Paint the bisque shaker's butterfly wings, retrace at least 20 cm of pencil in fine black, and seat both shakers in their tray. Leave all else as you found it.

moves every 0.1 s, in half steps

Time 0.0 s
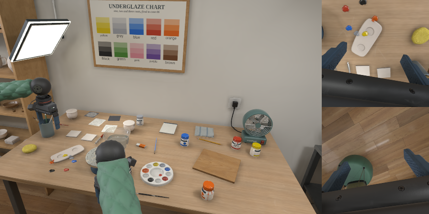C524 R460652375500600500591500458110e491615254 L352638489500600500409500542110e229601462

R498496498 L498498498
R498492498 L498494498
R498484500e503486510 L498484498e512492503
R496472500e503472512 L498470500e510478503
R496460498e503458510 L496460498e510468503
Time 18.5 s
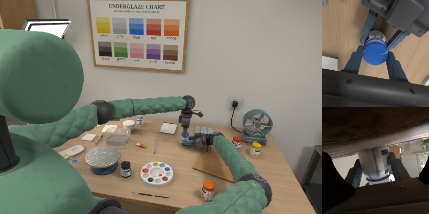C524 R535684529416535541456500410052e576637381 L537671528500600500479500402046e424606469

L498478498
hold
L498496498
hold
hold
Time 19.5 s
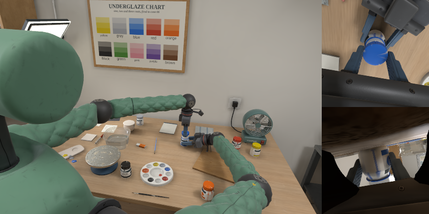C524 R535684529416535541456500410052e576637381 L537669527500600500478500402046e423605469

hold
hold
R498496498500500500528 L496492496
L492488492
L477488477e492500504
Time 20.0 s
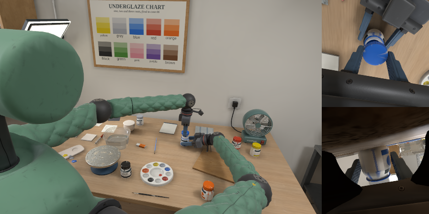C524 R535684529416534541456500410071e576637381 L537668526500600500478500402046e422604469

L462490460
L447504445
R498494498 L438522431498500500500
R506492496 L438542431e438538507
R517490489 L445554437e448538503
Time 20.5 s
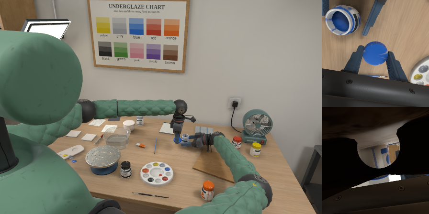C524 R536683528416535541456500410080e576637381 L523674510500600501478501402046e402607474

R537482480 L462560454e472540497
R555474471 L477558473e494538494
R555472471 L491548488
R543478476 L496538496
R521486485 L498524500
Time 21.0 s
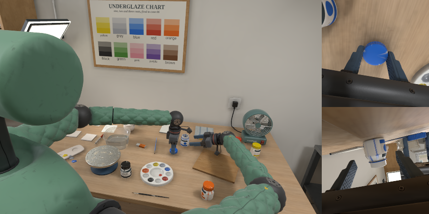C524 R548678522416535541456500410080e584634375 L518687506500600500478500402046e396614474

L498512500
R498496498
L498498498500500500520
hold
hold
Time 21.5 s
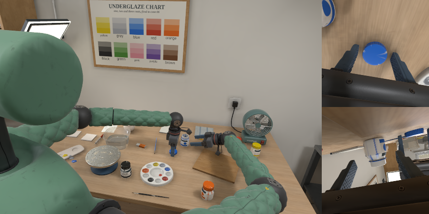C524 R549678522416535541456500410080e584634374 L518689506500600500478500402066e396615473

hold
hold
hold
hold
hold
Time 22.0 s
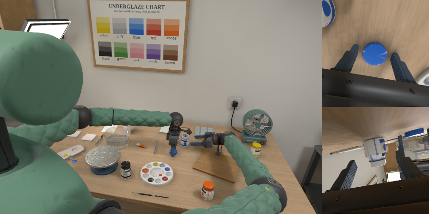C524 R549678522416535541456500410080e584634374 L518689506500600500478500402066e396615473

R500496496
hold
hold
hold
R492486496502496498470 L498488498
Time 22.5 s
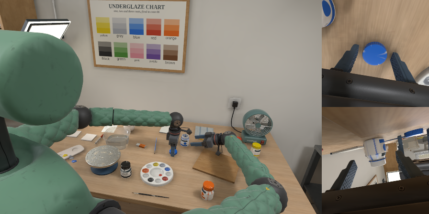C524 R549678522416535541456500410080e584634374 L518689506500600500478500402066e396615473

R484472495506492492500 L498476498
R468444492511482481500 L496452500
R451424486517470471500 L490434503500504498538
R433424481522456459500 L467430514498518496500e480474507
R423444480524448453500 L439440529496536492500e454478508
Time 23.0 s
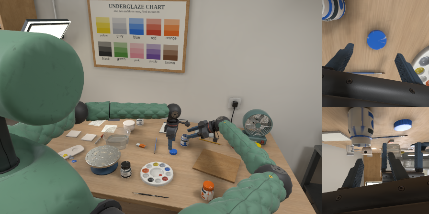C524 R537663519418551524485522404050e586623377 L514675508502600499469500405096e392610475

R417466480528442451500 L416452542496550490500e432490505
R417486480527438449500 L398460551495562488500e424496504
R421494480528438451500e451446561 L394464551494564490500e426494500
R421494478528436451500 L391462554494566492500e432494497
R423492478526434451500 L389464554496568496500e444492497
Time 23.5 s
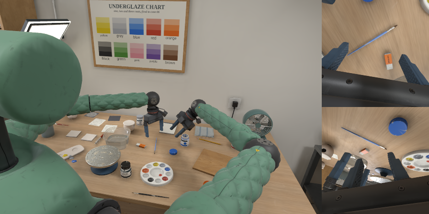C524 R515660513443582500553537424050e580605389 L486665522508599491422500438104e368605476

R425494480524434451500 L388468552498568498500e454492496
R423500482524434451500 L389470554498568500500e458490494
R427512484522436453500 L389472554500568502500e462486494
R433536487518440455500 L391474554502566502500e468486496
R439558489516444459500 L389474556502568500500e466488494
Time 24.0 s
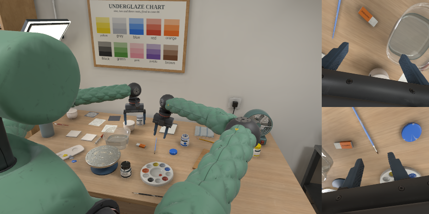C524 R495666510486599497596513477050e566592401 L455658537501599488400501497104e350600473

R453562490510458467500 L389480556502568500500e470494494
R470552492507472478500 L389484556502568502500e474494493
R484530495505486490500 L387484558500570502500e480494495
R496508496502496498500 L385486558498570502500e480492493
R502496496500500500500 L387492556498570504500e486494495
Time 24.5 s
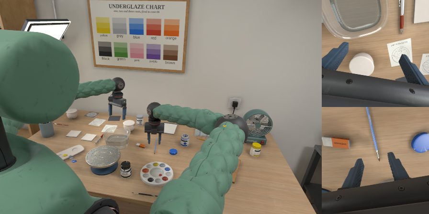C524 R489676509500600500600500495050e559592405 L424655553493599489418501557104e338596470

L387496556496570506500e496494498
L381498558493570510500e506498500
L385500556493568514500e514500503
L385506556493568518500e518498505
L383508558495568522500e523496511
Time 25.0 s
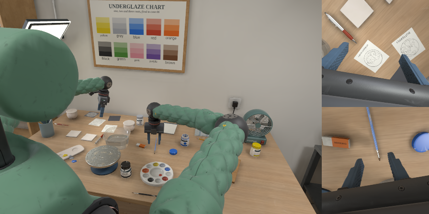C524 R489676509500600500600500495050e559591405 L392657570475597492470500595104e333593469

L381506560498568530500e518496505
L381506560500568536500e516498505
L381512562504568542500e510500503
L383514564510568546500e496508498
L383510570516568549500e484506493
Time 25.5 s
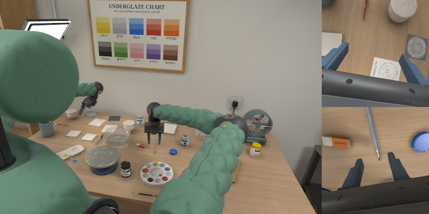C524 R489676509500600500600500495050e559592405 L359661587445581520532499595104e328590467

L385510570525568551500
L389510572535568552500
L399508569540564548500
L417508558538556540500
L438508543532546532500e484526491
